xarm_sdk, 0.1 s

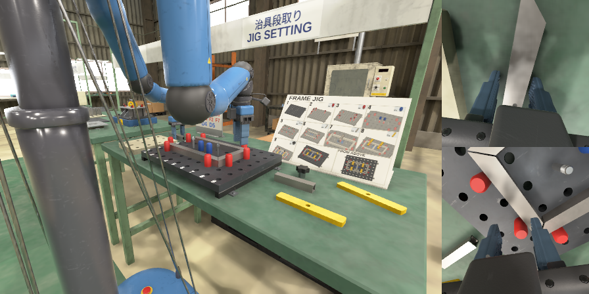R 382 -113 119, 2 0 -100, 43 90 1, 42. L 505 448 15, 0 0 -100, 99 -12 0, 42. Base. Camera -187 -556 306, 69 66 -29, 69 -73 0
right.set_servo_cartesian([382.3, -112.6, 119.5, 179.7, 1.0, 154.4])
right.set_gripper_position(377)
left.set_servo_cartesian([505.0, 447.5, 15.1, 179.9, 0.1, 83.2])
left.set_gripper_position(379)
base.move(0.0, 0.0, 0.0)

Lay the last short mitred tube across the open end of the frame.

right.set_servo_cartesian([383.7, -126.6, 121.8, 179.8, 0.7, 133.3])
left.set_servo_cartesian([505.1, 447.7, 14.9, 179.9, 0.0, 83.2])
base.move(0.0, 0.1, 0.0)
